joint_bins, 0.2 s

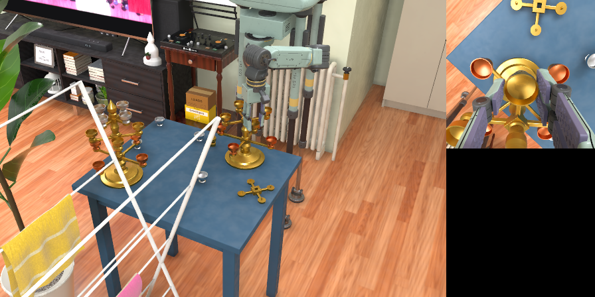R joints -69 108 75 87 73 105 -73, 713 201 208, 0 0 -100, 77 -64 0, 39. Torso joints 616. Base. Camera 2012 763 1044, -73 -39 -56, -47 88 0

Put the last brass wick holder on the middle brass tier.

128 128 128 128 128 128 128 64 128 128 128 128
